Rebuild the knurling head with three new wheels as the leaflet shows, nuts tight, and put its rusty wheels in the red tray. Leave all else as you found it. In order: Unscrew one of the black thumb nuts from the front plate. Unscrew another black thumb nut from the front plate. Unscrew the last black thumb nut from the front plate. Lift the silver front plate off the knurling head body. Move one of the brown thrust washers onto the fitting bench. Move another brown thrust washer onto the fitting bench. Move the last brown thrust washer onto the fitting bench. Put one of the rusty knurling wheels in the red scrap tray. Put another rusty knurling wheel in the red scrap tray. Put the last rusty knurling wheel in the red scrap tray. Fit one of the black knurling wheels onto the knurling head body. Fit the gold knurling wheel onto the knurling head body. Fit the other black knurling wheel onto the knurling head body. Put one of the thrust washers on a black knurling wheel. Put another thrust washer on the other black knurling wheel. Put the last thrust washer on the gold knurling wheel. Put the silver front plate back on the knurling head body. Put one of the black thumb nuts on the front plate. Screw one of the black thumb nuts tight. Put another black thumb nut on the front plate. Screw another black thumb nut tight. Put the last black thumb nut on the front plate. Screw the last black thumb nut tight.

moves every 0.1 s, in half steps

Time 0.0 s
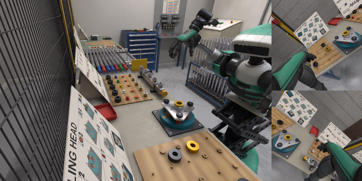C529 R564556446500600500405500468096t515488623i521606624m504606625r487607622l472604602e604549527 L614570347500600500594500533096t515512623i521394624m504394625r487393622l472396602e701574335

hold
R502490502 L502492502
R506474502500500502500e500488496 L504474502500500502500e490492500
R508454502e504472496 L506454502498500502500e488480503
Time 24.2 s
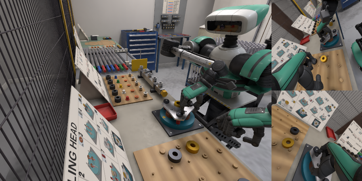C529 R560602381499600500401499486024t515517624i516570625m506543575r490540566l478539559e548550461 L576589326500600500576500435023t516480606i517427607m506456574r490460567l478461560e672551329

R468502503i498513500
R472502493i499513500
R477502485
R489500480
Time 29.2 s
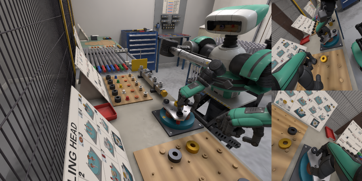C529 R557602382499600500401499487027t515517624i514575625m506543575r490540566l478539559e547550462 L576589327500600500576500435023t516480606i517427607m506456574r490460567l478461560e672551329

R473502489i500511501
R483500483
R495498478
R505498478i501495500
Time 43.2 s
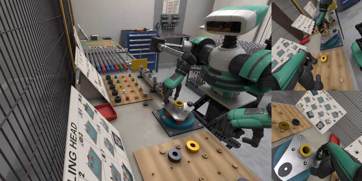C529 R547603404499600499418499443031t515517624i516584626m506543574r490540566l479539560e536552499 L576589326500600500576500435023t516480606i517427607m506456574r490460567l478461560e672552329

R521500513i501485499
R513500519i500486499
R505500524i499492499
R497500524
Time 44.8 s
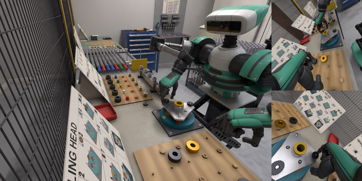C529 R543602407499600500418499443031t515517624i514584625m506543574r490540566l479539560e536552503 L576589326500600500576500435023t516480606i517427607m506456574r490460567l478461560e672551329

R523500485i501492500
R526500489i501490500
R526500497i502488500
R524500505i502486500
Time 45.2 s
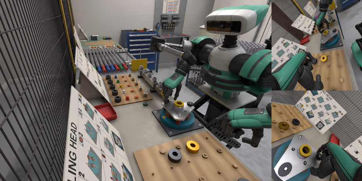C529 R547603405499600499418499443032t515517624i515585626m506543574r490540566l479539560e536552499 L576589326500600500576500435023t516480606i517427607m506456574r490460567l478461560e672551329

R521500513i501484499
R515500519i500485499
R505500524i499489498
R497498524
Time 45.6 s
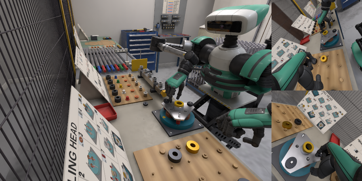C529 R550603406499600499418499442024t515517624i517570625m506543574r490540566l479539560e536552501 L576589326500600500576500435023t516480606i517427607m506456574r490460567l478461560e672551329

R491500522i499501500
R487500521i499504501
R483500519i498506501
R477500513i498508501
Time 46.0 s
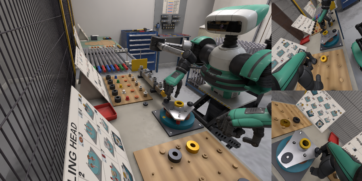C529 R548602411499600499418499443023t515517624i516567624m506543574r490540566l479539560e536553506 L576589326500600500576500435023t516480606i517427607m506456574r490460567l478461560e672551329

R472500505i498509501
R470502495i498511501e500496506
R473502487i499512501
R483500481i499513501
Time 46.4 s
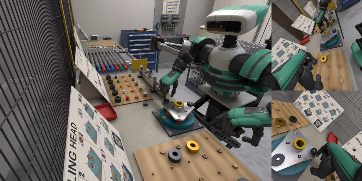C529 R543602412499600499418499443026t515517624i514573625m506543574r490540566l479539560e536552507 L576589327500600500576500435023t516480606i517427607m506456574r490460567l478461560e672552329

R493500478i500509501
R507500478
R513500481i501498500
R512498489i501495500
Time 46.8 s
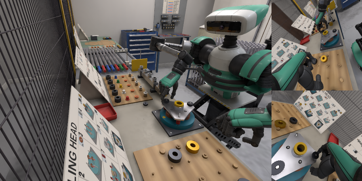C529 R543603407499600500418499443031t515517624i513584626m506543574r490540566l479539560e536552503 L576589326500600500576500435023t516480606i517427607m506456574r490460567l478461560e672552329

Ri502492499
Ri502490499
Ri502489499
Ri503489499
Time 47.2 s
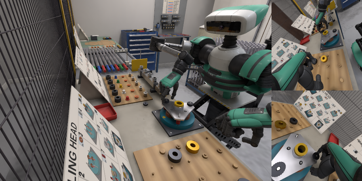C529 R543603407499600500418499443031t515517624i514582625m506543574r490540566l479539560e536552502 L576589326500600500576500435023t516480606i517427607m506456574r490460567l478461560e672552329

Ri503488499
Ri503487499
Ri502486499
R512498497i502485499
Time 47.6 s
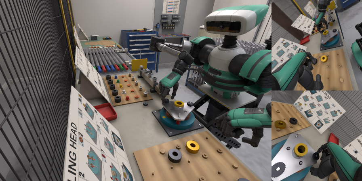C529 R543603407499600500418499443030t515517624i515582625m506543574r490540566l479539560e536552502 L576589326500600500576500435023t516480606i517427607m506456574r490460567l478461560e672552329

R520498491i501484499
R528498491i501483498
R530498495i502482498
R528498503i502481498
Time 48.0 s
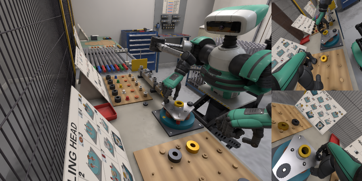C529 R546602404499600499418499443030t515517624i516580626m506543574r490540566l479539560e536552499 L576589326500600500576500435023t516480606i517427607m506456574r490460567l478461560e672552329

R523498513i501481497
R515498519
R507500520i499500500
R501500518i498511502
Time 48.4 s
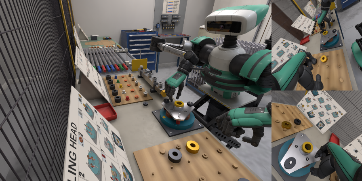C529 R550602407499600499418499443020t515517624i517562623m506543574r490540566l479539560e536552500 L576589327500600500576500435023t516480606i517427607m506456574r490460567l478461560e672552329

R497500518i498513502
R491498520i499511501
R481500521i498511501e501496528
R475500517i498512501
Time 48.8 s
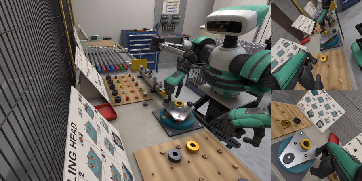C529 R549602411499600499418499442023t515517624i517569624m506543574r490540566l479539560e536552505 L576589326500600500576500435023t516480606i517427607m506456574r490460567l478461560e672552329

R468500509i498513501
R470502499i498515501
R471502489i498516501
R479502481i499516501
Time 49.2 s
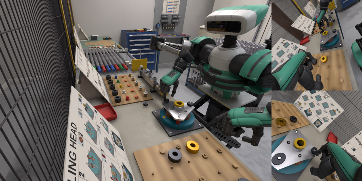C529 R544602412499600499418499443028t515517624i514577625m506543574r490540566l479539560e536552508 L576589327500600500576500435023t516480606i517427607m506456574r490460567l478461560e672552329

R487500479
R499500480i501499500
R509498482i501492500
R517498483i501491500
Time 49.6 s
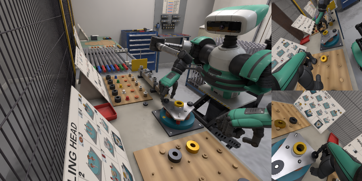C529 R543602408499600500418499443031t515517624i514584626m506543574r490540566l479539560e536553504 L576589326500600500576500435023t516480606i517427607m506456574r490460567l478461560e672552329

R521498483i501492500
R525498485i502490500
R528498491i502488499
R526498501i502486499
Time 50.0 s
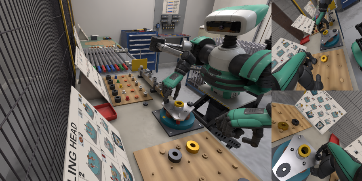C529 R546602405499600499418499443032t515517624i515584626m506543574r490540566l479539560e536552499 L576589326500600500576500435023t516480606i517427607m506456574r490460567l478461560e672552329

R522500509i501485499
R517500517i500486499
R509500522i500489499e501492514
R501498524i499494499
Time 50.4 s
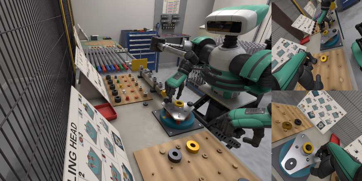C529 R550602406499600499418499442024t515517624i517570625m506543574r490540566l479539560e536552500 L576589326500600500576500435023t516480606i517427607m506456574r490460567l478461560e672552329

R493500524i499499499
R489500525i498502500
R483500521i499505501
R481500515i498508501
